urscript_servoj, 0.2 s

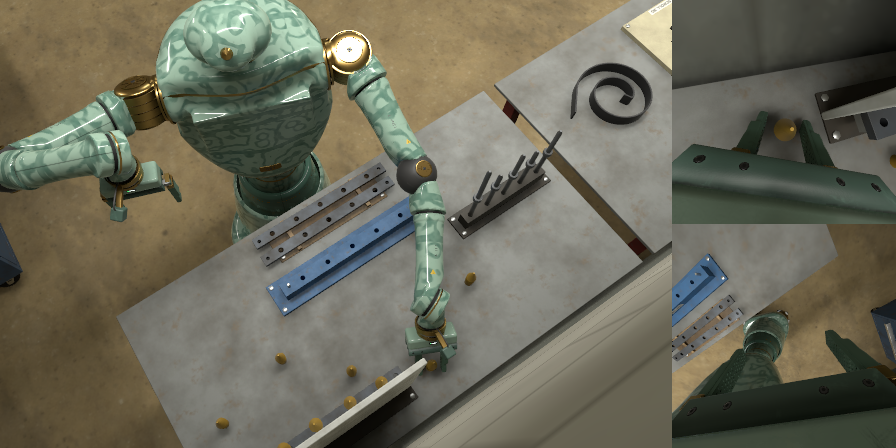R joints 126 60 -76 126 -112 144 -162, 327 -250 324, 0 0 -100, 0 -100 0, 110. L joints 80 22 -75 38 80 -55 28, 760 275 11, 56 -5 -82, -9 -100 0, 46. Torso joints 300. Base. Camera 902 68 1394, -37 5 -93, 22 97 -4
servoj([2.1927, 1.0469, -1.3189, 2.1988, -1.9505, 2.5078, -2.8343]) # right
rq_move(0) # right
servoj([1.3960, 0.3793, -1.3089, 0.6554, 1.4022, -0.9573, 0.4854]) # left
rq_move(148) # left
set_torso([0.300])
set_base([0.000, 0.000, 0.0000])

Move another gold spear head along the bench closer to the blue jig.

servoj([1.3976, 0.3780, -1.3133, 0.6572, 1.3928, -0.9578, 0.4925]) # left
rq_move(241) # left
set_base([0.000, 0.000, 0.0002])
